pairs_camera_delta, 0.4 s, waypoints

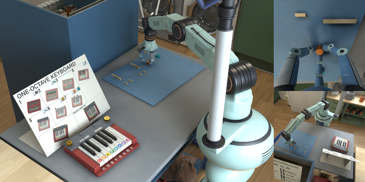R 71 -174 2144, -1 81 58, -32 -55 77, 20, tips 0 -18 146, 16 9 146, -15 9 147. Base. Camera 1140, 1 -81 -59

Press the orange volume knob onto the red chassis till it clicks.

position x=+0 y=+0 z=+0 rotation rx=+0.5 ry=+0.0 rz=+0.0 grip=-19 thumb thumb_x=+0 thumb_y=+18 thumb_z=-9 index index_x=-23 index_y=-13 index_z=-14 middle middle_x=+23 middle_y=-14 middle_z=-16 | base forward=+0 left=+0 turn_left=+0.0
